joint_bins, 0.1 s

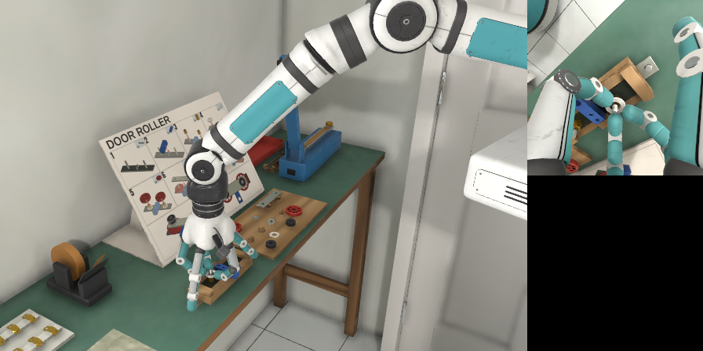R joints -45 69 66 0 45 31, 527 466 28, 0 0 -100, 97 23 0, 18, tips 0 -17 132, 93 -30 143, 10 14 133, -10 13 132, -102 -33 139. Torso joints 770. Camera -153 959 665, 65 -61 -44, -68 -73 1

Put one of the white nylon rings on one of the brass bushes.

128 128 128 128 128 128 4 128 128 128 128 128 128 128 128 128 128 128 128 128 128 128 128
